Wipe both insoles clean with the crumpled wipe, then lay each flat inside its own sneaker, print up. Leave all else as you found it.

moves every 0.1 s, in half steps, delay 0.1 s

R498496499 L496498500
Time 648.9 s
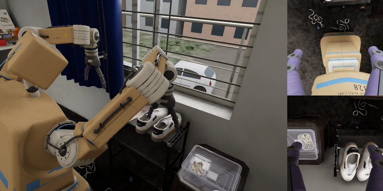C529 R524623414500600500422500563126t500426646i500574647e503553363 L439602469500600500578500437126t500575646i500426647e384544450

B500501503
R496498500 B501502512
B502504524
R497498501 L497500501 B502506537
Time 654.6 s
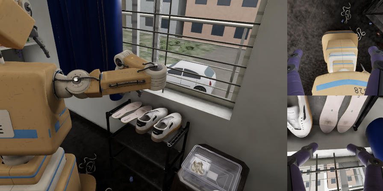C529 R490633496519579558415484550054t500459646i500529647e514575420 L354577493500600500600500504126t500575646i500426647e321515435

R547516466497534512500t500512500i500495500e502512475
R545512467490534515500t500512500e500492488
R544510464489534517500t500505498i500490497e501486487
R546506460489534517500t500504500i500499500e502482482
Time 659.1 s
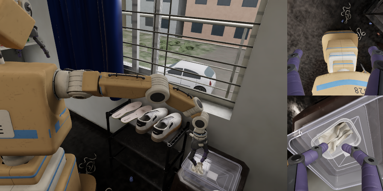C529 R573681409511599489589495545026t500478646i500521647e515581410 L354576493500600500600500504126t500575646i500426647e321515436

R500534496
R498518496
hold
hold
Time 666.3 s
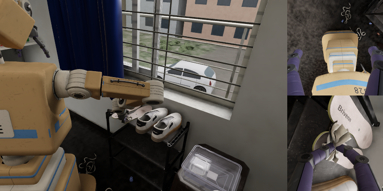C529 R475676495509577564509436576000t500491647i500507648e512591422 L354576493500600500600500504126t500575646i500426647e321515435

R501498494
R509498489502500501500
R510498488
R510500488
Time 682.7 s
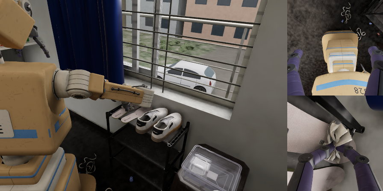C529 R479677530509577563510436576000t500492647i500508648e502605438 L354576493500600500600500504126t500575646i500426647e321515435

R546496548
R544496547
R543498541
R543496537
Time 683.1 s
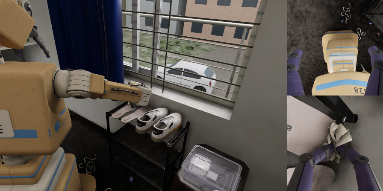C529 R489677540509577563510436576000t500492647i500507648e499606443 L354576493500600500600500504126t500575646i500426647e321515435

R539496529
R530496524
R515470514502500501500
R503444499
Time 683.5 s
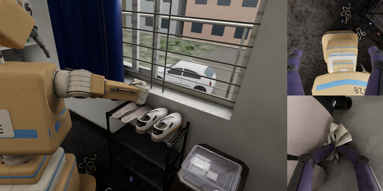C529 R497677546509577563510436576000t500492647i500507648e496606448 L354576493500600500600500504126t500575646i500426647e321515435

R495454464
R490486423
R490502399
R487500393
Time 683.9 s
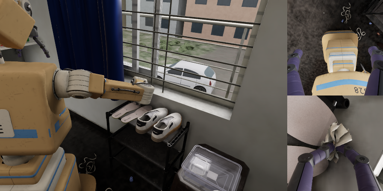C529 R496671537509576564510435576000t500492647i500507648e502602441 L354576493500600500600500504126t500575646i500426647e321515435

R487498393
R487498397
R491498428
R495498466
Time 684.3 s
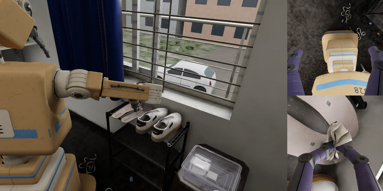C529 R493671515509576564510435576000t500492647i500507648e511594426 L354576493500600500600500504126t500575646i500426647e321515435

hold
hold
hold
R502508501
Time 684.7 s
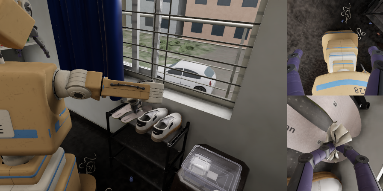C529 R493671514509576564510436576000t500492647i500507648e512592424 L354576493500600500600500504126t500575646i500426647e321515435

R507520504
R508528505
R508526505500498500500
R504514505
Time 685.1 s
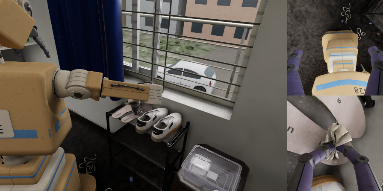C529 R495676515508577564510436576000t500492647i500507648e511594424 L354576493500600500600500504126t500575646i500426647e321515435

R500502500
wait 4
R501498498
hold
hold
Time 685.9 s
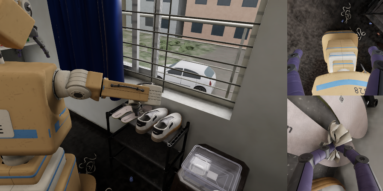C529 R495677515508577564510436576000t500492647i500507648e510596425 L354576493500600500600500504126t500575646i500426647e321515435

R499498497
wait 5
R504498505
R522498525
R538498545499502497500
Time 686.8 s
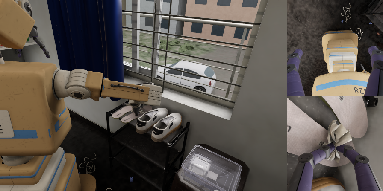C529 R496677516508577564510436576000t500492647i500508648e510596425 L354576493500600500600500504126t500575646i500426647e321515435

R543498553
R539498551
R536498548500500500500
R531498541
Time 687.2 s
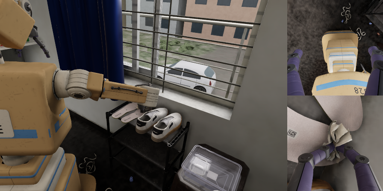C529 R505677527509577563510436576000t500492647i500507648e508600430 L354576493500600500600500504126t500575646i500426647e321515435

R529496514
R525496497
R511496509
R485496517
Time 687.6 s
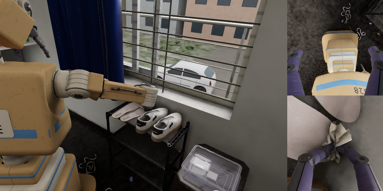C529 R511677530509577563510436576000t500492647i500508648e506601433 L354576493500600500600500504126t500575646i500426647e321515435

R499496502
R515498488
R504496500
R492496516
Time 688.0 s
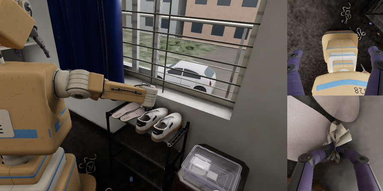C529 R511677530509577563510436576000t500492647i500507648e506601434 L354576493500600500600500504126t500575646i500426647e321515435

R503498521
R518488513
R514460504
R492446497
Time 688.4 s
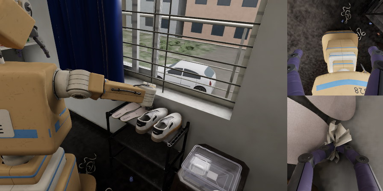C529 R513676534509577563510436576000t500492647i500507648e504603437 L354576493500600500600500504126t500575646i500426647e321515435

R457464494
R425488495
R413500495
R412498497
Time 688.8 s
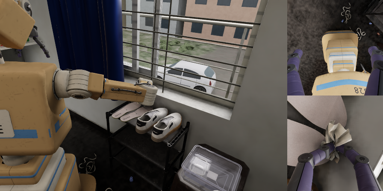C529 R503670534509577563510436576000t500492647i500507648e505600436 L354576493500600500600500504126t500575646i500426647e321515435

R412498497
R425498495
R454498497
R485496498
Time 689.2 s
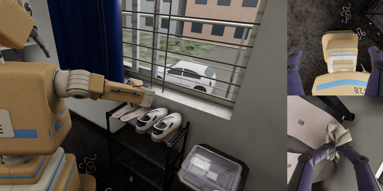C529 R486671533509577564510436576000t500492647i500507648e503604438 L354576493500600500600500504126t500575646i500426647e321515435

hold
hold
hold
R508510514
R517524529500498500500
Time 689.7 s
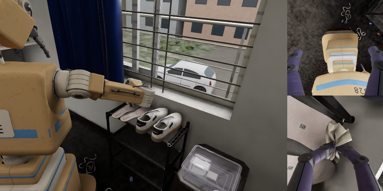C529 R486671533509577563510436576000t500492647i500507648e503604438 L354576493500600500600500504126t500575646i500426647e321515435

R523530535
R523524535502498501500
R522514533
R522504528
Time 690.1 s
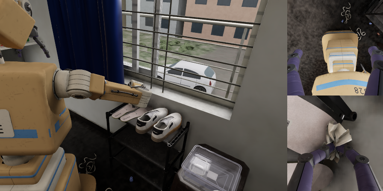C529 R490677540508577563510436576000t500492647i500507648e498608443 L354576493500600500600500504126t500575646i500426647e321515435

R522506525
R519508522
R516508520
R514502516
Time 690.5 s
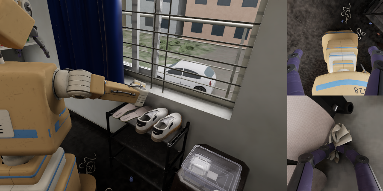C529 R495679546507577564510436576000t500492647i500508648e495609448 L354576493500600500600500504126t500575646i500426647e321515435

R508498510
R505490503
R498460496t500525486i500464477
R495434485t500527484i500462474
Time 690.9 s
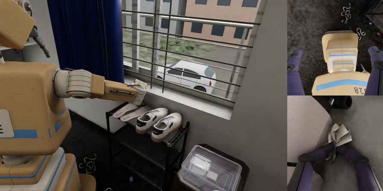C529 R497679549508577563509436576000t500491647i500507648e493609450 L354576493500600500600500504126t500575646i500426647e321515435

R494444449
R491474412e555476431
R490492392e557468420
R487498388
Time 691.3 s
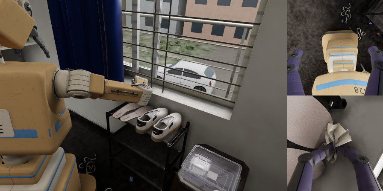C529 R496670540508576564509436576000t500492647i500507648e501604441 L354576493500600500600500504126t500575646i500426647e321515435

R486500387
R487500393
R490498430
R495498471
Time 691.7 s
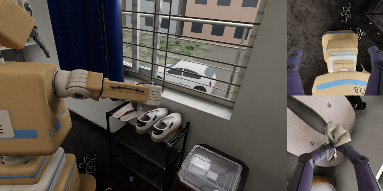C529 R494671517508576564509435576000t500492647i500507648e511594425 L354576493500600500600500504126t500575646i500426647e321515435

hold
hold
hold
R527496521
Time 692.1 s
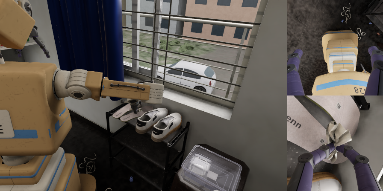C529 R493671514508577564510436576000t500492647i500507648e512592423 L354576493500600500600500504126t500575646i500426647e321515435

R555496544500502500500
R567502551
R558510543
R535522527
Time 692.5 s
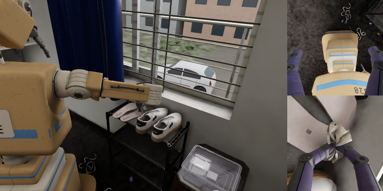C529 R502672521508577564510436576000t500492647i500507648e510595426 L354576493500600500600500504126t500575646i500426647e321515435

R515532510
R503524499
hold
hold
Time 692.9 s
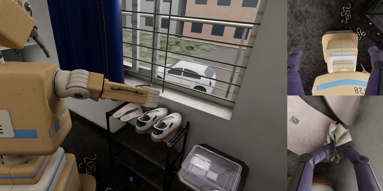C529 R508677525508577564510436576000t500492647i500507648e508600429 L354576493500600500600500504126t500575646i500426647e321515435

hold
R494500494
R490500486
R483500475
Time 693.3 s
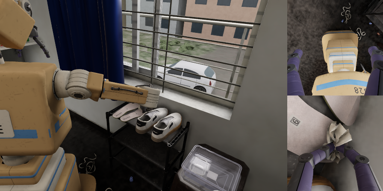C529 R507677524508576564510436576000t500492647i500508648e508600429 L354576493500600500600500504126t500575646i500426647e321515435

R481498467
R478498463
R479500466
R484500473
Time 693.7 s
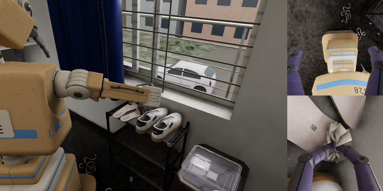C529 R503677518509576564510436576000t500492647i500507648e510597425 L354576493500600500600500504126t500575646i500426647e321515435

R491498485
R504500500
R523500519
R540500534
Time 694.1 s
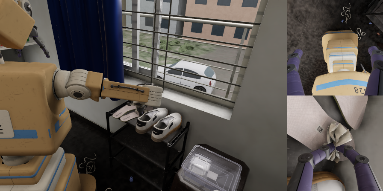C529 R503677517508576564510436576000t500492647i500508648e511596424 L354576493500600500600500504126t500575646i500426647e321515435

R552498545
R548498540
R536498530
R524482518
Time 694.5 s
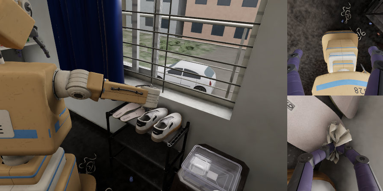C529 R513677526508577564510436576000t500492647i500508648e508600429 L354576493500600500600500504126t500575646i500426647e321515435

R514454509
R484450511
R441474519
R410498526
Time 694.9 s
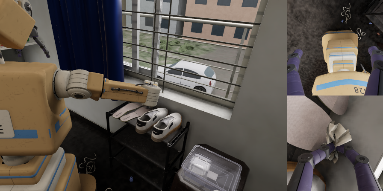C529 R512671529508577564510436576000t500492647i500507648e508598430 L354576493500600500600500504126t500575646i500426647e321515435

R401502530
R401498530
R399494529
R423494520
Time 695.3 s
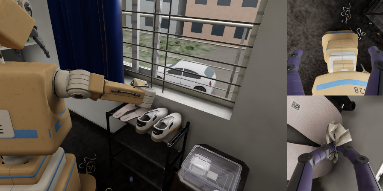C529 R492671535508577564510436576000t500492647i500507648e503604437 L354576493500600500600500504126t500575646i500426647e321515435

R460494511
R489496503
hold
hold
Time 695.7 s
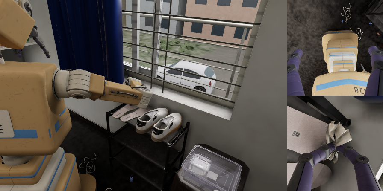C529 R485671538508577564510436576000t500492647i500507648e500607441 L354576493500600500600500504126t500575646i500426647e321515435

R496498502514502497500
R492498505527504495500
R490500505532504494500
R489498507533504492500
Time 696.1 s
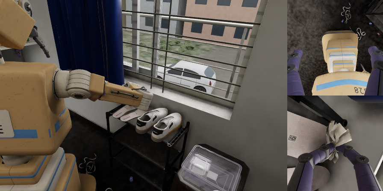C529 R484671539511569572510427568000t500492647i500507648e500609439 L354576493500600500600500504126t500575646i500426647e321515435

R489498507535504493500
R490500505534504495500
R491502504534504495500
R493504503533504492500
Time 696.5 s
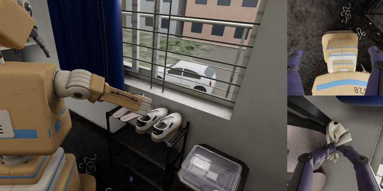C529 R482671541516551585509414550000t500492647i500508648e499614434 L354576493500600500600500504126t500575646i500426647e321515435

R494514501525504494500
R494522501514502497500
R497516501
R498504499e493502507
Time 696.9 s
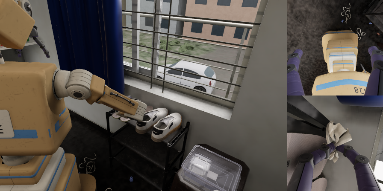C529 R481674542519538591507407537000t500492647i500508648e494622434 L354576493500600500600500504126t500575646i500426647e321515435

R498504499
hold
R498504496
R492502490503500499500
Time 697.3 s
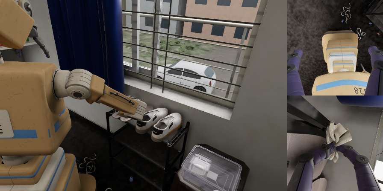C529 R481674542519538590507408538000t500492647i500508648e494622434 L354576493500600500600500504126t500575646i500426647e321515436

R487500483
R480498476
R476498471
R477498469
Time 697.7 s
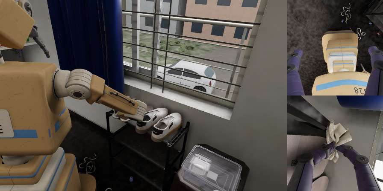C529 R478674539519538591507407537000t500492647i500508648e494622433 L354576493500600500600500504126t500575646i500426647e321515435

R479498473
R487498483
R493494493502500501500
R498476496
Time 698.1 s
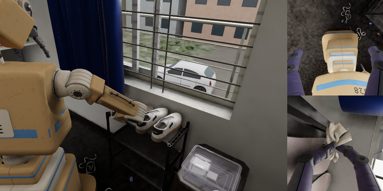C529 R475674535519537591507407537000t500492647i500508648e494623431 L354576493500600500600500504126t500575646i500426647e321515435

R498460499
R498468499
hold
R498494499
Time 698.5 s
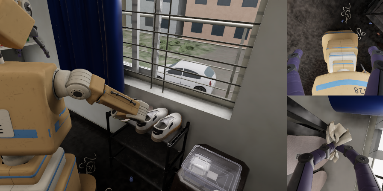C529 R475669535519537591508407537000t500492647i500508648e496621430 L354576493500600500600500504126t500575646i500426647e321515435

hold
R499496497499498494500
R498492496491488473500
R499488494480478450500
R501486494472470435500
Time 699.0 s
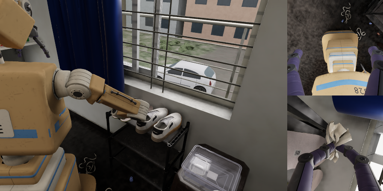C529 R475669534518539590493409541000t500492647i500508648e497620430 L354576493500600500600500504126t500575646i500426647e321515435

R500486493471466430500
R500488493470462427500
R500488493467458425500
R503488492466452422500
